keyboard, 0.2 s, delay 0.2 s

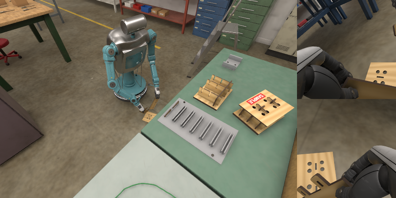R -94 1353 1054, 17 87 47, 48 34 -81, 1, tips 14 39 125, 20 54 125, 3 54 125. L 68 1347 1227, -10 98 -16, -39 11 91, 0, tips 16 -38 124, 22 -54 125, 5 -53 125. Base. Camera 1587, -2 74 67, 100 2 0

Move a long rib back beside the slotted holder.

R> d1 w1 e3 x1 L> a7 s1 i1 e2 l2 x1
